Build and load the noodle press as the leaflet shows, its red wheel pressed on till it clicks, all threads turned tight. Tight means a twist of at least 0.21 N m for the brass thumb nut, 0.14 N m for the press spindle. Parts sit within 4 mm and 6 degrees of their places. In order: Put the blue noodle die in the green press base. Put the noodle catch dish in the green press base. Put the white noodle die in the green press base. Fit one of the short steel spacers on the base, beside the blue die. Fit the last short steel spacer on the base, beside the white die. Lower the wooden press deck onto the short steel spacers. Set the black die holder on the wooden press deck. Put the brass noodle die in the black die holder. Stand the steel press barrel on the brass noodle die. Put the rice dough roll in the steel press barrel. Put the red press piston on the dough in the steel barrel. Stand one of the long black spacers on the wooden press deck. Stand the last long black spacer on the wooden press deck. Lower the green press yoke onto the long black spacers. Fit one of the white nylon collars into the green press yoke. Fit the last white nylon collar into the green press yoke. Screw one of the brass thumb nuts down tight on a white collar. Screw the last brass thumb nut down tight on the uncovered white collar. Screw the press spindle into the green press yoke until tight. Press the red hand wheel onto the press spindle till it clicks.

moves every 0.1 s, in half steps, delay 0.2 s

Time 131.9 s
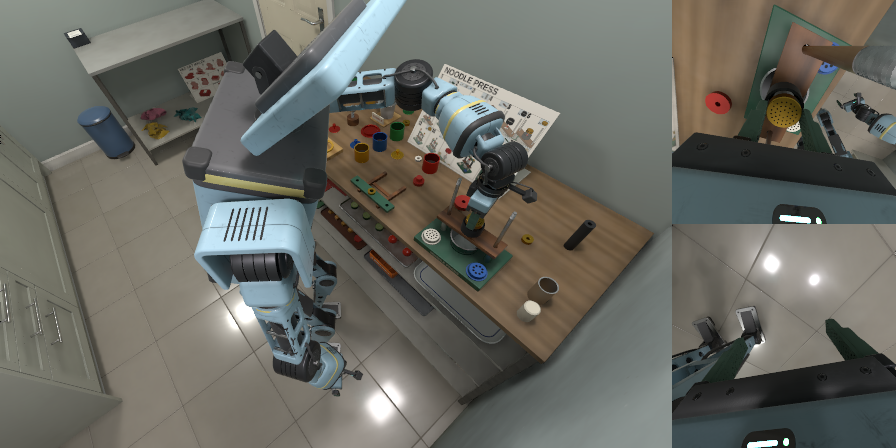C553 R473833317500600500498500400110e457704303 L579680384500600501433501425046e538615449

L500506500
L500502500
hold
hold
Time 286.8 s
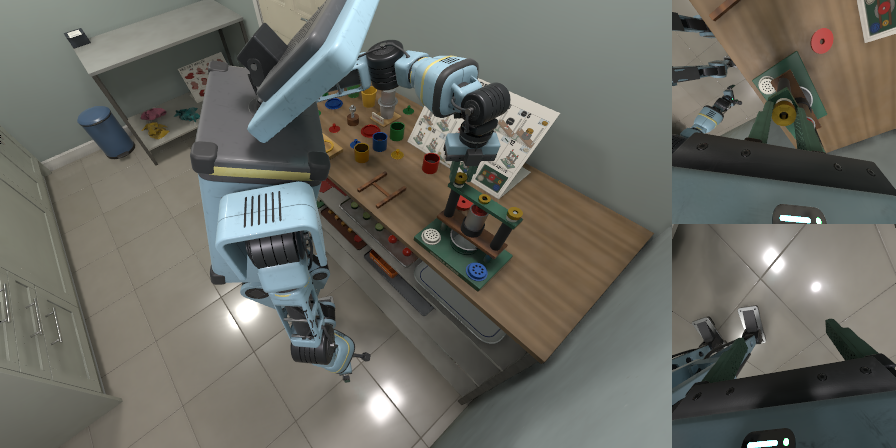C553 R480833329500600500514500401110e466704312 L566653399501600501598499482031e522608462

L500502500501606502500
L500502500498606501500
L498502501499606503500
L498502501501606502500
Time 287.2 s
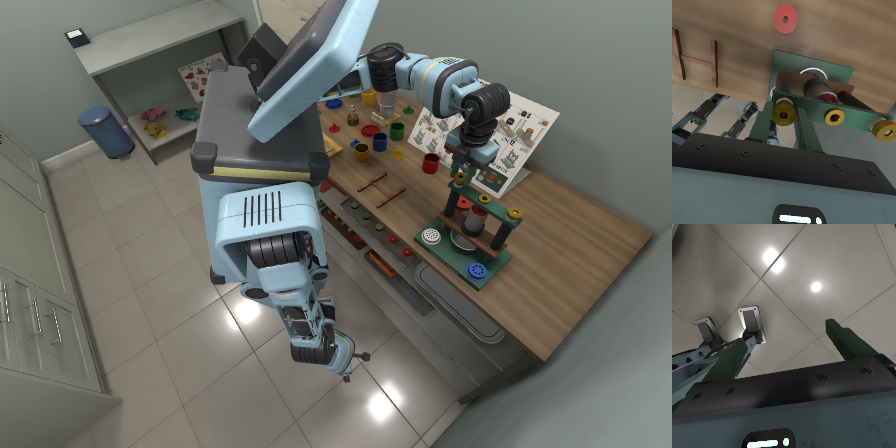C553 R480833329500600500514500401110e466704312 L566653399501600501554500416031e522609462

L498502501500606500500
L498502501500608500500
L499502503501608502500
L499502503501606502500
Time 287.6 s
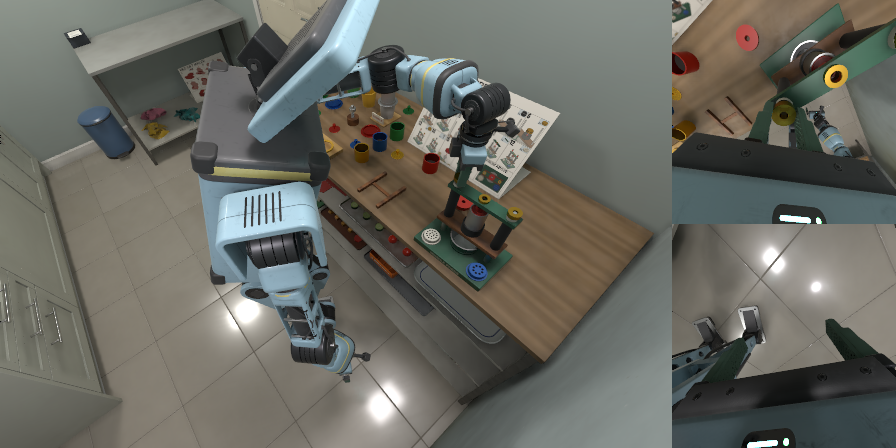C553 R480833329500600500514500401110e466704312 L566653399501600500477500403031e522610462

L499502503500606500500
L499502503500606500500
L499502503501606502500
L499502503501606502500
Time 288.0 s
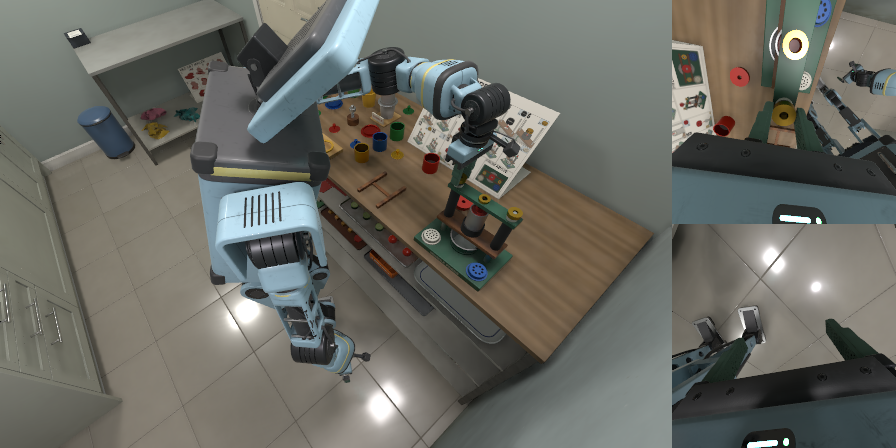C553 R480833329500600500514500401110e466704312 L566654399501600500413501450031e523611462

L499502503500608500500
L499502503500606500500
L499502503501606502500
L501502502501606502500
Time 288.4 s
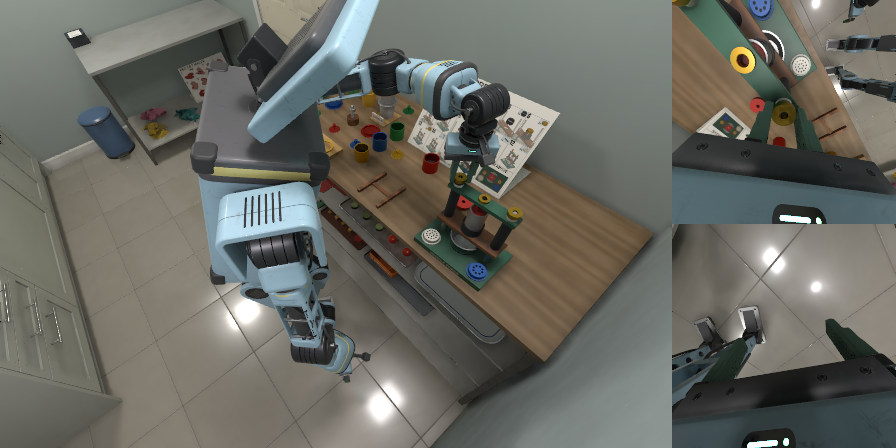C553 R480833329500600500514500401110e466704312 L566654399501600500404501529031e523612462

L501502502501606502500
L501502502501606502500
L501502502501606502500
L501502502501606502500
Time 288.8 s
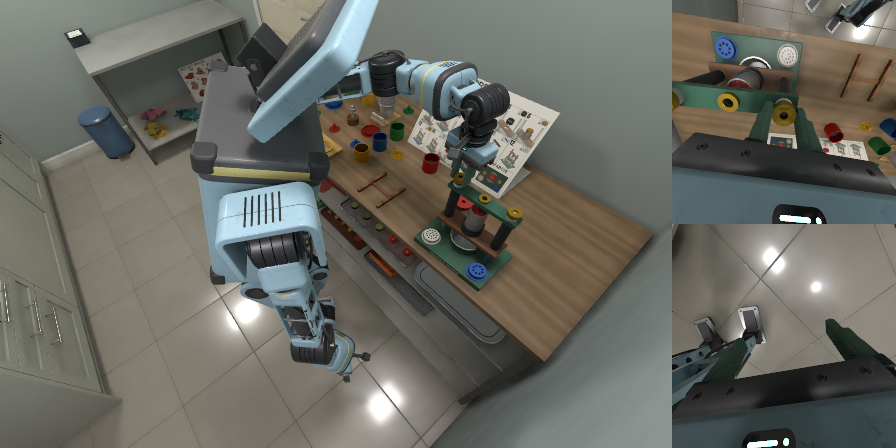C553 R480833329500600500514500401110e466704312 L566654399501600500455500589031e523613462

L501502502500606500500
L501502502500606500500
L501502502500598500500
L501502502500562500500
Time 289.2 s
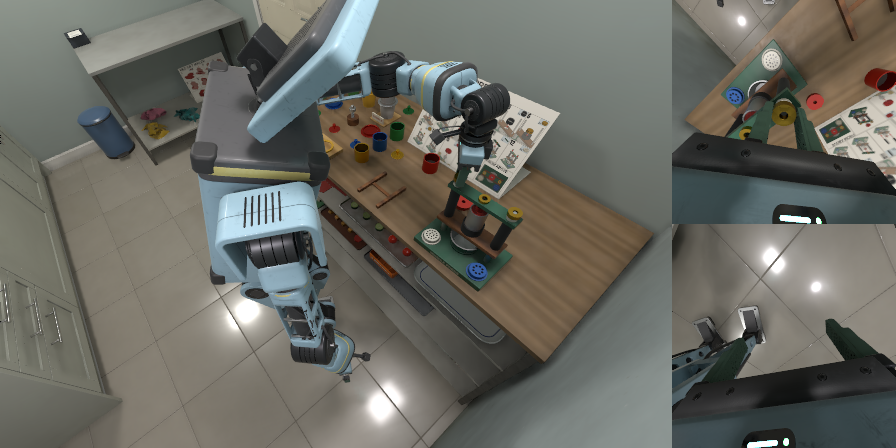C553 R480833329500600500514500401110e466704312 L566654399501600500534500594031e523614462

hold
L501502502500504500500
hold
hold
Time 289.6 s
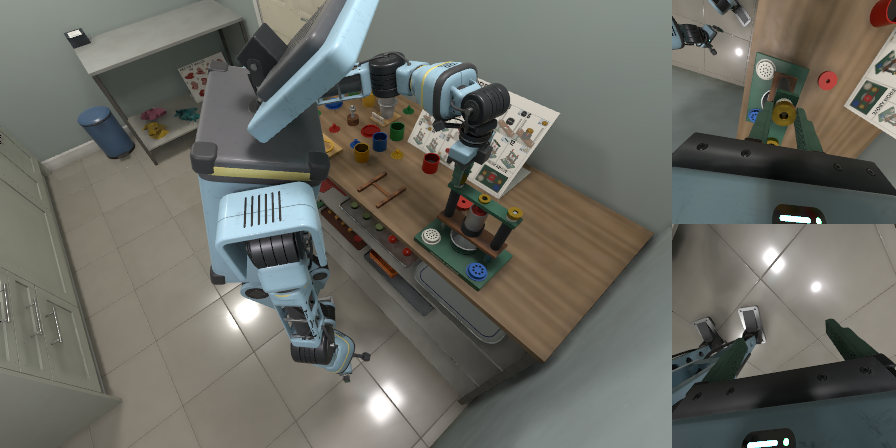C553 R480833329500600500514500401110e466704312 L566654399501600500573499568031e523614462

L501502502502454499510
L501502502502406499508
L501502502500392500500
L500500500500392500500
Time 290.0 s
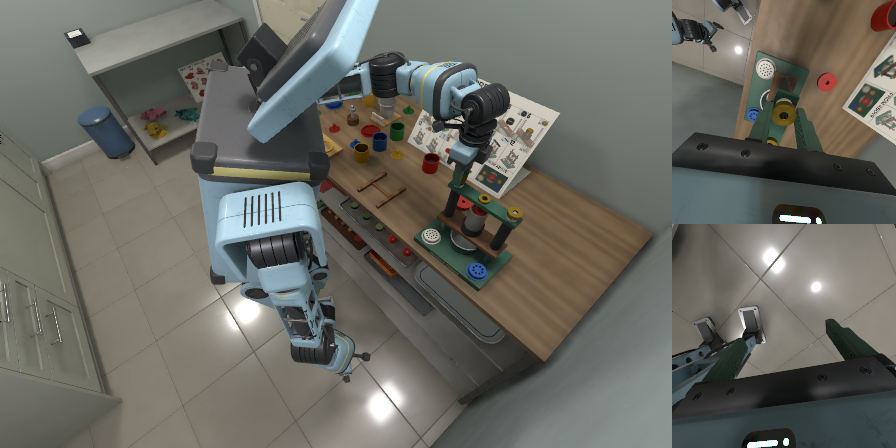C553 R480833329500600500514500401110e466704312 L566654399501600500564499577031e523614462

L499500498500390500500
L499500498500390500500
L500500500500392500500
L500500500500392500500
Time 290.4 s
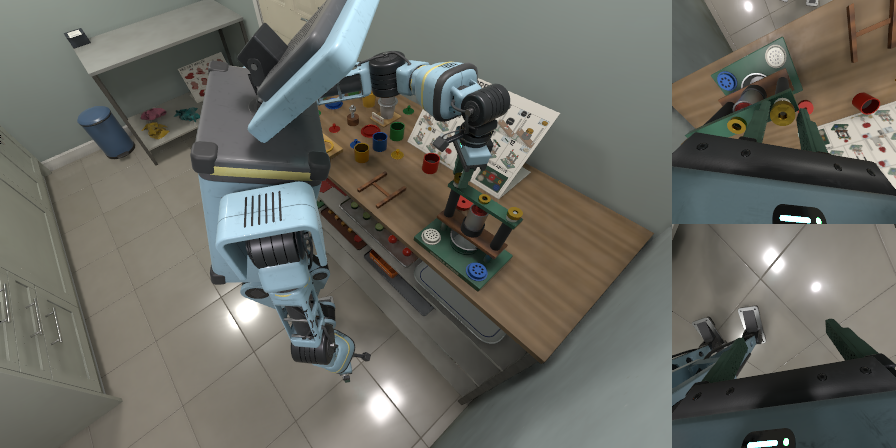C553 R480833329500600500514500401110e466704312 L566654399501600501485500599039e523613462

L500500500502392499500
L500500500502392499500
L499500498499392498500
L500500500499392498500
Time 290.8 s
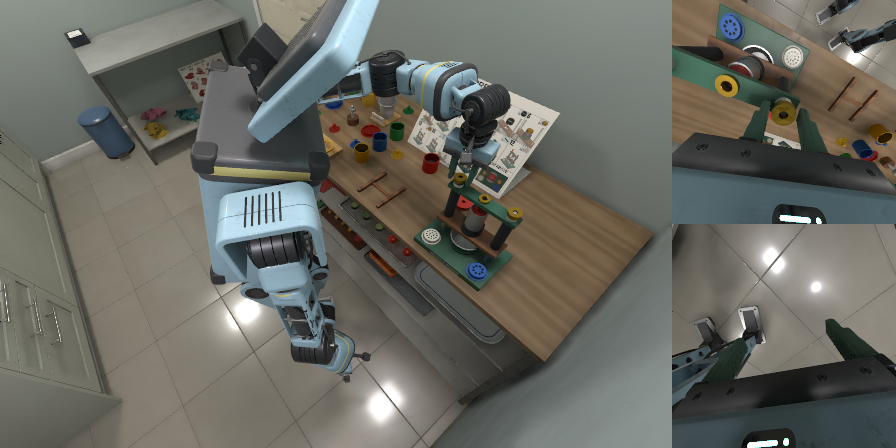C553 R480833329500600500514500401110e466704312 L566654400500600501417500556039e523613462

L500500500500390500500
L500500500500392500500
L500500500500392500500
L500500500500392500500
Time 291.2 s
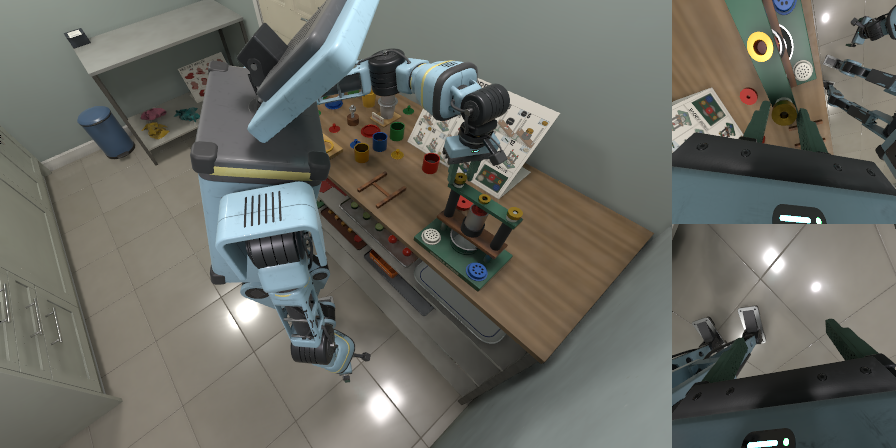C553 R480833329500600500514500401110e466704312 L566654399501600500403501477039e523612462

L500500500502392499500
L500500500502392499500
L500500500500390500500
L500500500500390500500
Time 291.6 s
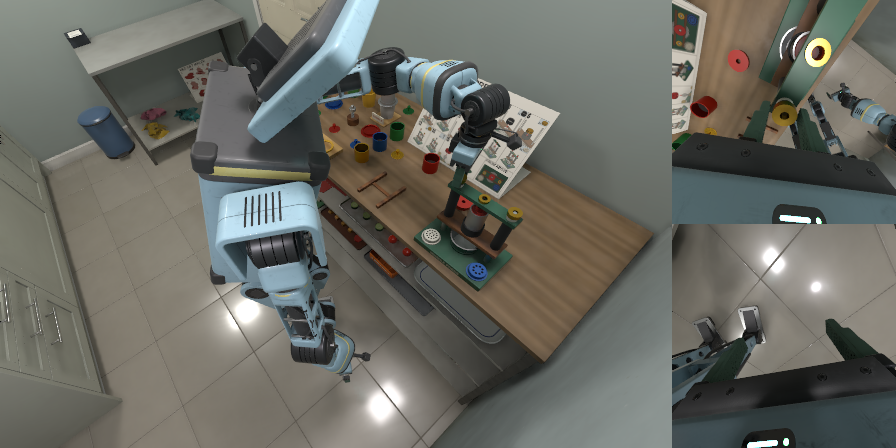C553 R480833329500600500514500401110e466704312 L566654399501600501450501413039e523611462

L500500500500392500500
L500500500500392500500
L500500500502392499500
L500500500502392499500
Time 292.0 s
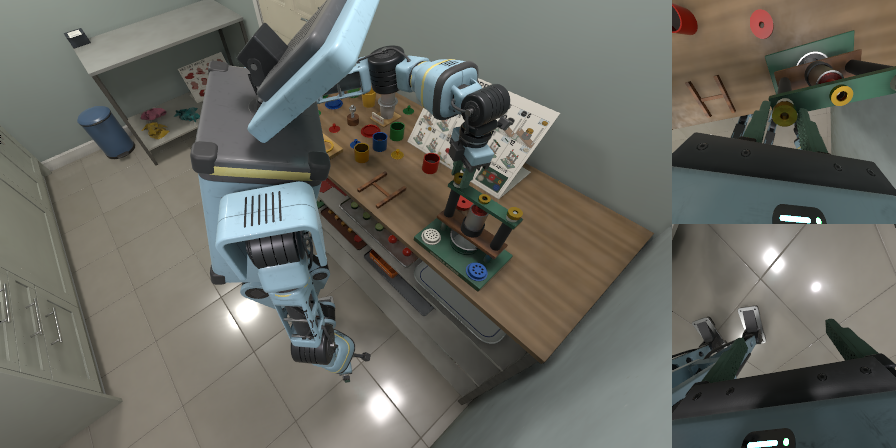C553 R480833329500600500514500401110e466704312 L566654399500600500531500405039e522610462

L500500500500392500500
L500500500500390500500
L500500500500390500500
L500500500500400500500
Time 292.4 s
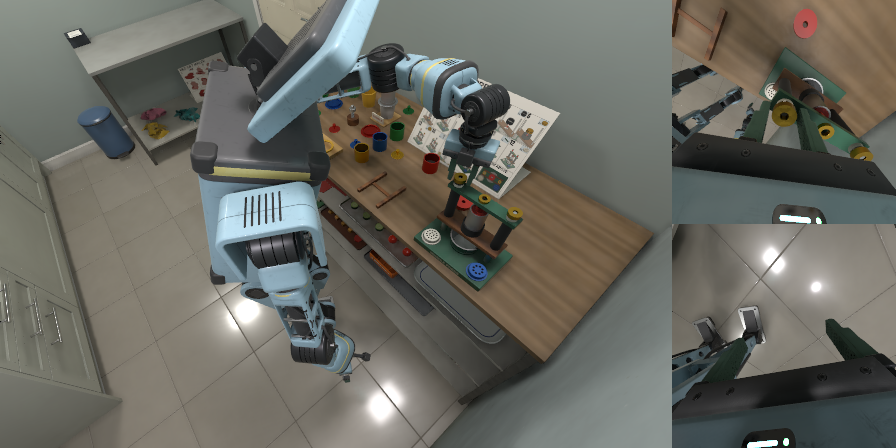C553 R480833329500600500514500401110e466704312 L566654399501600501591500458039e522609462

L500500500502438499500
L500500500500478500500
L500500500
L501500502500500500500
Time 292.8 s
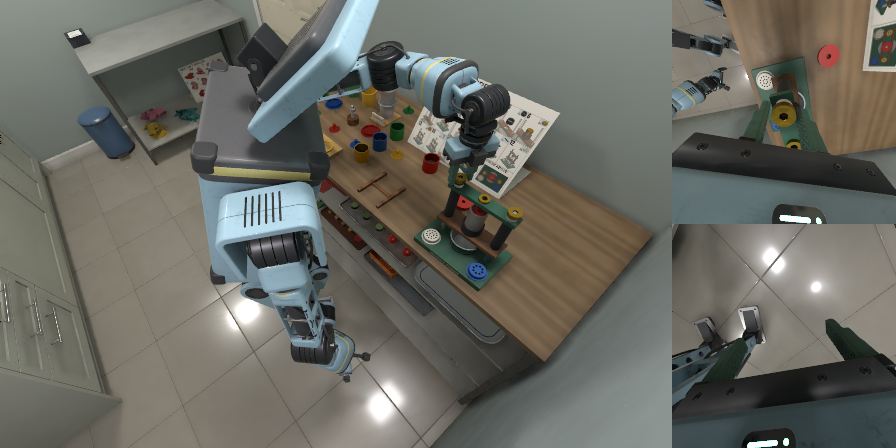C553 R480833329500600500514500401110e466704312 L566654399501600501597499525039e522608462

L500500500500500500492
L500498500
L500498500500508500500
L500496500500546500492
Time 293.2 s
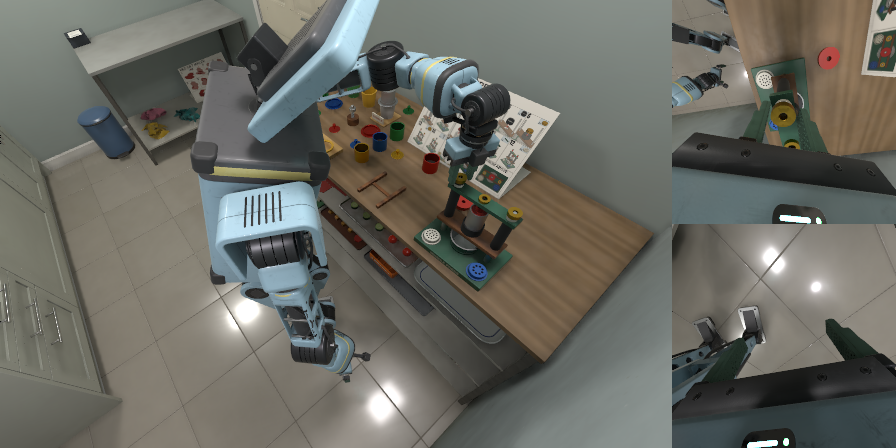C553 R480833329500600500514500401110e466704312 L566654399501600500596499527036e522608462

L500496500500588500500
L500498500500606500500
L500498500500608500500
L500498500500610500500
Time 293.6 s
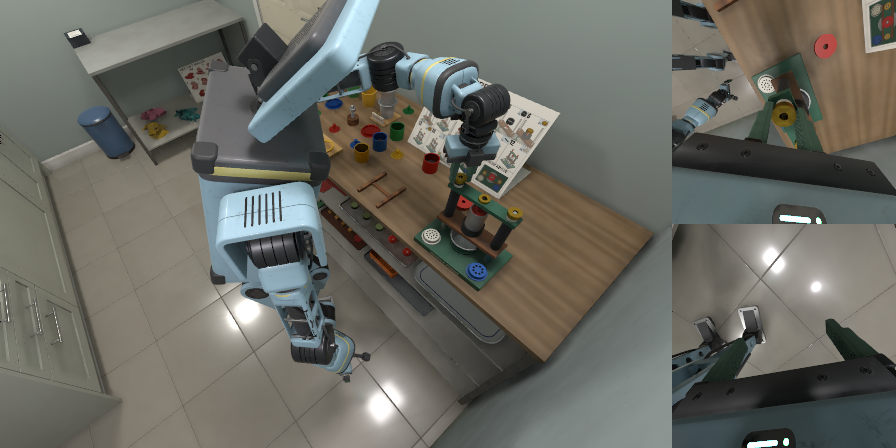C553 R480833329500600500514500401110e466704312 L566654399501600501600500492031e522609462

L500498500500608500500
L500498500500608500500
L498498501498610501500
L498498501499608503500
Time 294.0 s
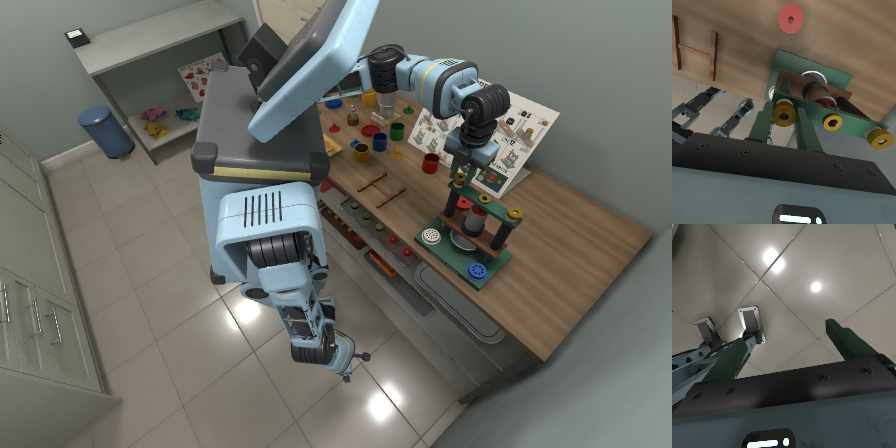C553 R480833329500600500514500401110e466704312 L566654399501600501562500422031e522610462

L498498501501608502500
L498498501500608500500
L498498501500610500500
L498498501500610500500
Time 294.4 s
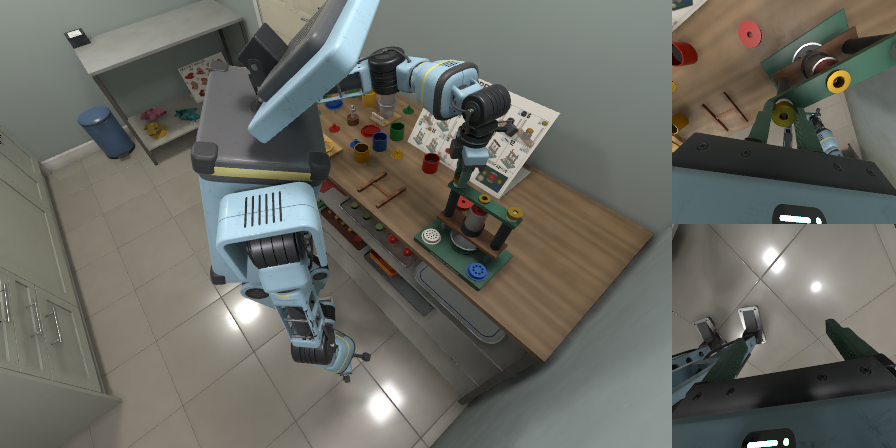C553 R480833329500600500514500401110e466704312 L566654399501600501484501401031e523611462

L499498503500608500500
L499498503501608502500
L499498503501608502500
L499498503500610500500
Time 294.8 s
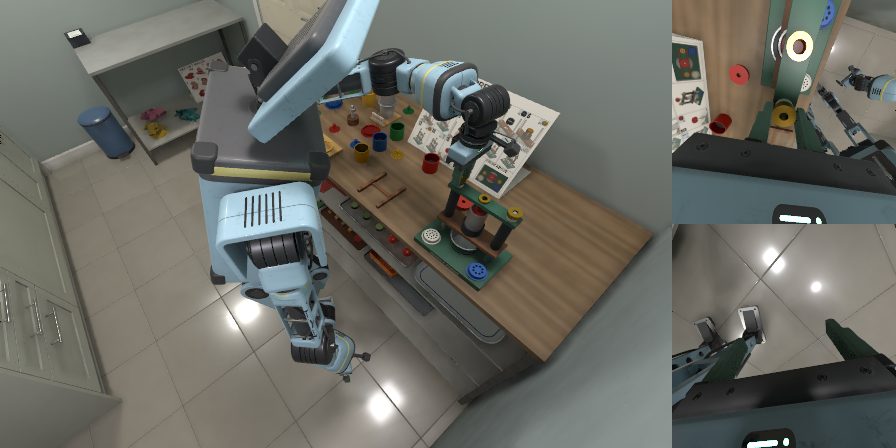C553 R480833329500600500514500401110e466704312 L566654399501600500416501445031e523612462

L499498503499608503500
L499498503501608502500
L501498504500608500500
L501498504501608502500
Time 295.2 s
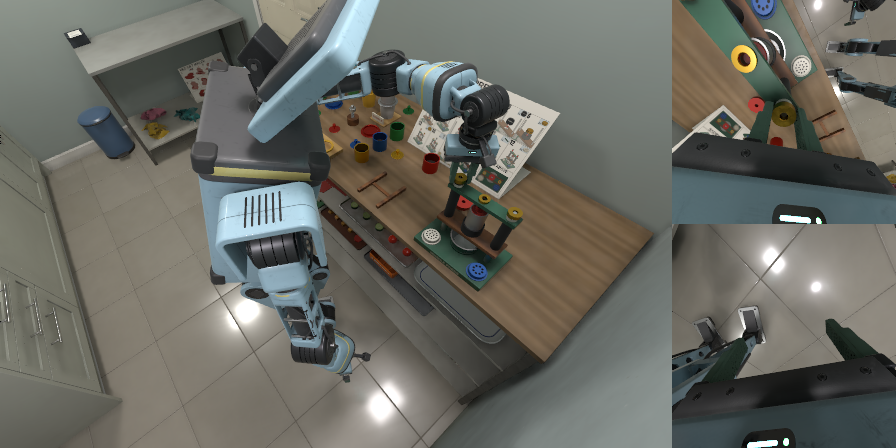C553 R480833329500600500514500401110e466704312 L566654399501600500403501525031e523613462

L502498503501608502500
L502498503500608500500
L502498503500610500500
L501498502501608502500
